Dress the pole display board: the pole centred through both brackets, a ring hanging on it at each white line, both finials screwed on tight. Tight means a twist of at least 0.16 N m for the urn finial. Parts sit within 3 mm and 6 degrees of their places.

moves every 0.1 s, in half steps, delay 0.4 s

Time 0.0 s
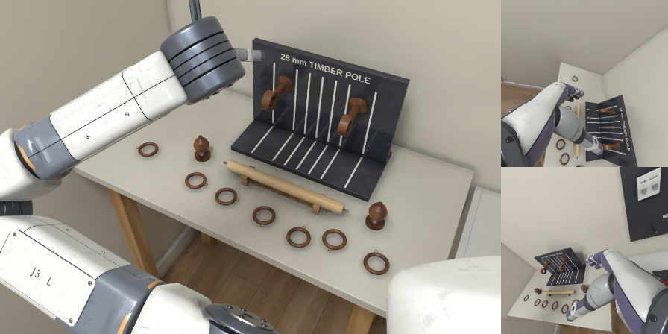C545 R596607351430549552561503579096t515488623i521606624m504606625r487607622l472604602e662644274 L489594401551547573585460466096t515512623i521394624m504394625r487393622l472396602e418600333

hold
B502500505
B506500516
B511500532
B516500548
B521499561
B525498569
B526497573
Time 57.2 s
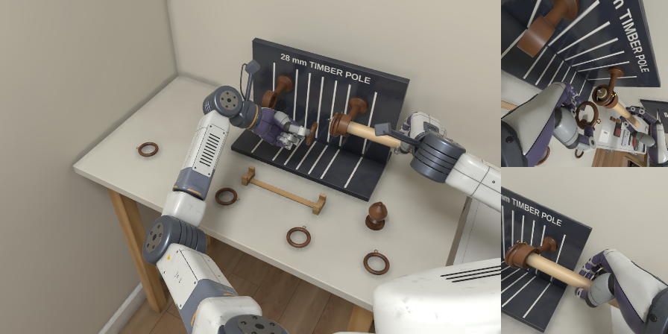C545 R581669437488588546543463582021t515528624i521565625m504565624r488563622l473563609e641648342 L534671449590512457476431432032t515485609i516422608m506455563r490457556l478459551e461679377

R495500503 L530500500499502498500
R491500505 L525502491497506495500
R488500507 L522504490498510492500
R491498505 L512508493496508493500
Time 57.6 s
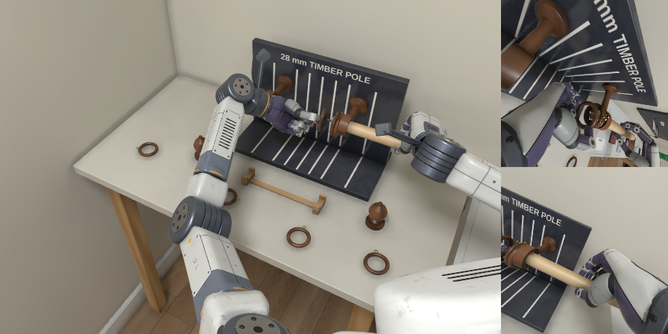C545 R581669437488588546543463582021t515528624i521565625m504565624r488564622l473563609e641648342 L541671459590510458477430433032t515485609i516422608m506455563r490457556l478459551e474674384

L507506496
L502506499499502498500
hold
hold
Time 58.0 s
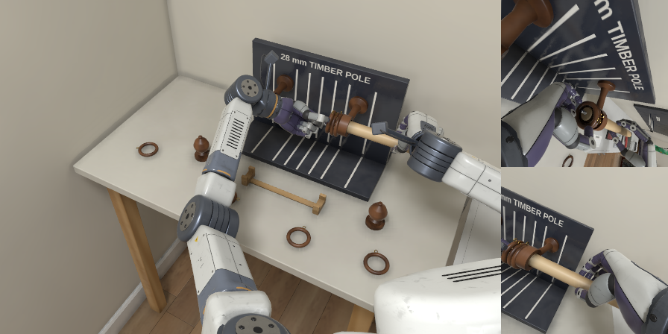C545 R579669438488588546543463582021t515528624i521565625m504565624r488564622l473563609e639648343 L545671457588506453470429436032t515485609i516422608m506455563r490457556l478459551e477674385

Lt500496499i501504499
L500502500t500499500i500501500
L498502501t500501502i500499502
L497500502t499503504i499496505
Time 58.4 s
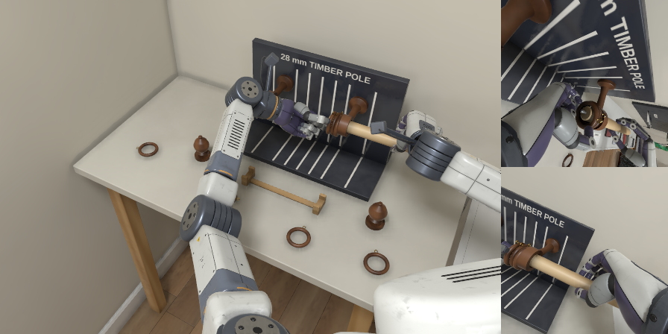C545 R579669438488588546543463582021t515528624i521565625m504565624r488564622l473563609e639648343 L545672457588504453469429436032t516485609i516422608m506455563r490457556l478459551e478675385

L491498505t499505508i499496507
L483496507t499506510i500497509m500501505r500501502l500501502
L468496500t500505507i500495507m500502507r500502506l501502505
L454498482t500502503m500502507r500501504l500501504
L444504444505504502500m500500506r500501503e424530462
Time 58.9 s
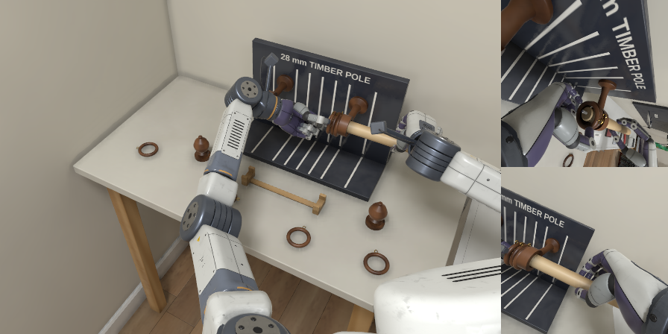C545 R579669438488588546543463582021t515528624i521565625m504565624r488564622l473563609e639648343 L545672457588505452469429436037t515489613i515418613m506455563r490457556l478459551e478674385

L443508413512510505500m500500504r500500502l500500502
L457512410525520509500m500500503
L475514429536530512500r500500502
L490518449547538515500r500500502l501500502
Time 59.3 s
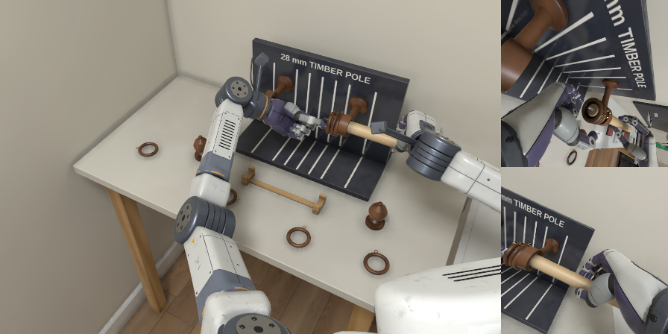C545 R579669438488588546543463582021t515528624i521565625m504565624r488564622l473563609e639648343 L538672456588505453469429436043t515493620i515414620m506457570r490459561l478460555e474674384

L495520455552540519500r500500502
L497520454556542519500r500500502
L496520452559544520500l500500501
L498520451558546518500l500501501
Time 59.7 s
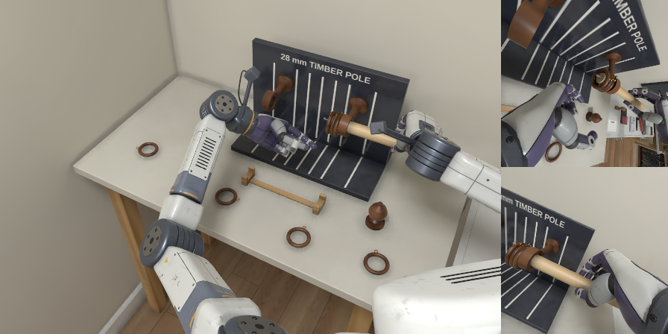C545 R579669438488588546543463582021t515528624i521565625m504565624r488563622l473563609e639648343 L530675438577524441462443427042t515493620i515413620m506457574r490459564l478460558e459680375

R500500500 L498522451557546521500
L497522449557544521500
L498522446559544520500
Rr500495498l501498500 L497522445559544520500
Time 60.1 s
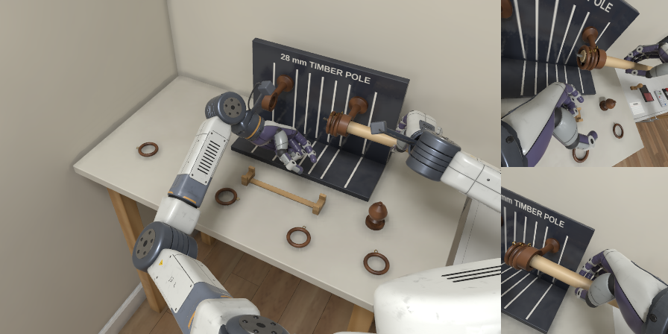C545 R579669438488588546543463582021t515528624i521565625m504565624r488563622l473563609e639648343 L528681429553557438445468423042t515493620i515413620m506457574r490459565l478461559e455680373

L497526445556544519500
L497530445557544521500
L497540445556544519500
L497562449554540518500
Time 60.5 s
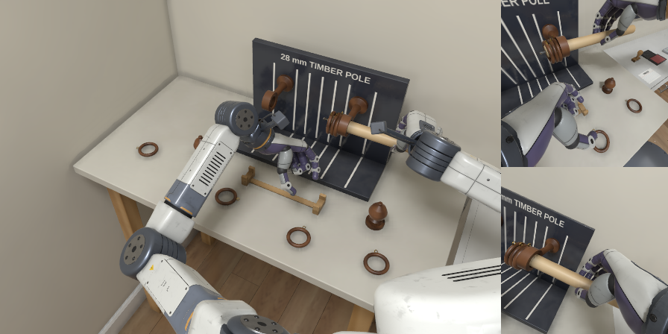C545 R579669438488588546543463582021t515528624i521565625m504565624r488563622l473563609e639648343 L527686419527585455426488434042t515493620i515413620m506457574r490459565l478461560e449680368

L496582456544534514500
L498584471528522510500
L498572488
L499548498503502501500
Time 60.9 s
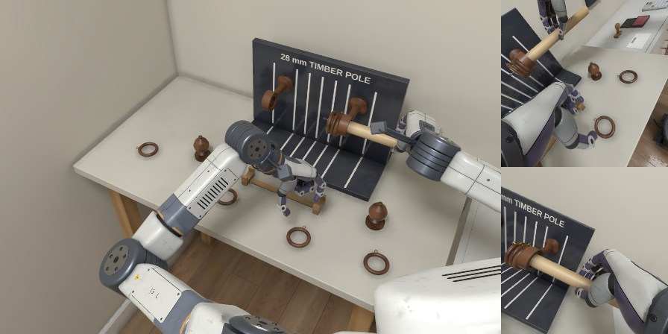C545 R579669438488588546543463582021t515528624i521565625m504565624r488563621l473563609e639648343 L525695409505599487410499456043t515493620i515413620m506457574r490459565l478461560e441680361

L500530500
hold
hold
hold
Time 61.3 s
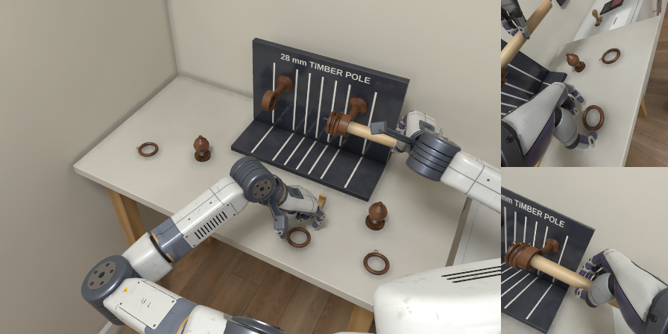C545 R579669438488588546543463582021t515528624i521565625m504565624r488563621l473563609e639648343 L524709406501600500406501465043t515493620i515413620m506457574r490459565l478461560e437682355

L500508500t500498497i500504494
L502516499t500496492i500505492
L502518499t500496492i500504492
L500514500t501496493i501504493
